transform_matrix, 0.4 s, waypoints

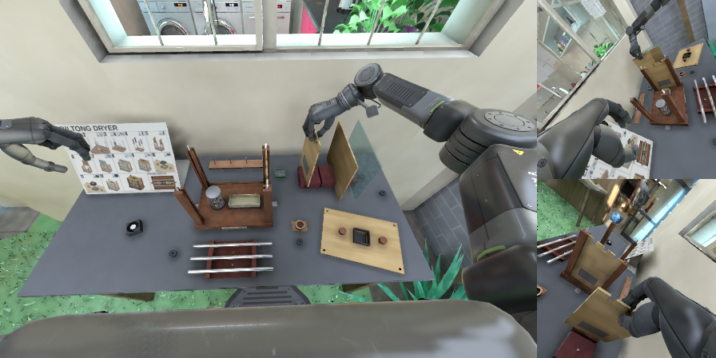R 569 -173 259, 0 13 -99, -1 99 13, 1, tips 15 37 124, 23 52 125, 7 53 125, -10 42 56, -22 42 51. L 379 449 372, 12 -17 -98, -56 80 -20, 40, tips 15 -19 124, 24 -74 126, 6 -74 125, -10 -40 66, -22 -39 60. Base. Head -2 54. Camera 67 -1 712, 58 -2 -81, -3 -100 0
right matrix: -1.000 -0.006 -0.002 0.569 -0.006 0.991 0.132 -0.173 0.002 0.132 -0.991 0.259; gripper: 0.001; thumb: 0.015 0.037 0.124; index: 0.023 0.052 0.125; middle: 0.007 0.053 0.125; ring: -0.010 0.042 0.056; little: -0.022 0.042 0.051
left matrix: -0.818 -0.563 0.118 0.379 -0.575 0.801 -0.166 0.449 -0.001 -0.204 -0.979 0.372; gripper: 0.040; thumb: 0.015 -0.019 0.124; index: 0.024 -0.074 0.126; middle: 0.006 -0.074 0.125; ring: -0.010 -0.040 0.066; little: -0.022 -0.039 0.060
base: 0.000 0.000 0.000
head: -0.034 0.941

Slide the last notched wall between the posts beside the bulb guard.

right matrix: -1.000 0.002 -0.002 0.569 0.001 0.992 0.130 -0.173 0.003 0.130 -0.992 0.289; gripper: 0.000; thumb: 0.016 0.046 0.121; index: 0.022 0.046 0.123; middle: 0.006 0.049 0.123; ring: -0.010 0.042 0.057; little: -0.021 0.042 0.051
left matrix: -0.818 -0.563 0.118 0.379 -0.575 0.801 -0.166 0.449 -0.001 -0.204 -0.979 0.373; thumb: 0.015 -0.020 0.124; little: -0.021 -0.039 0.060
head: -0.035 0.941
